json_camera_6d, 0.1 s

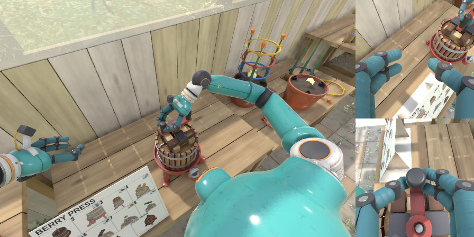R -56 32 682, -61 74 26, -54 -64 55, 15, tips 0 -16 144, 12 17 146, -12 16 145. L -308 79 486, 23 -14 96, 96 22 -20, 37, tips 0 28 145, 12 -26 146, -12 -26 146. Base. Camera 905, -1 -66 -75
{"right": {"position": [-0.056, 0.032, 0.682], "rotation": [-0.576, -0.195, -0.794, -0.539, -0.639, 0.548], "gripper": 0.015, "thumb": [0.000, -0.016, 0.144], "index": [0.012, 0.017, 0.146], "middle": [-0.012, 0.016, 0.145]}, "left": {"position": [-0.308, 0.079, 0.486], "rotation": [0.181, -0.967, -0.181, 0.956, 0.216, -0.198], "gripper": 0.037, "thumb": [0.000, 0.028, 0.145], "index": [0.012, -0.026, 0.146], "middle": [-0.012, -0.026, 0.146]}, "base": [0.000, 0.000, 0.000]}

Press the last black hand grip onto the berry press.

{"right": {"position": [-0.057, 0.028, 0.680], "rotation": [-0.580, -0.193, -0.792, -0.537, -0.639, 0.550], "gripper": 0.000, "thumb": [0.000, 0.025, 0.114], "index": [0.012, -0.019, 0.126], "middle": [-0.012, -0.017, 0.127]}, "left": {"position": [-0.308, 0.078, 0.485], "rotation": [0.182, -0.966, -0.183, 0.956, 0.218, -0.196], "gripper": 0.037, "thumb": [0.000, 0.028, 0.145], "index": [0.012, -0.027, 0.146], "middle": [-0.012, -0.027, 0.146]}, "base": [0.000, 0.000, 0.000]}
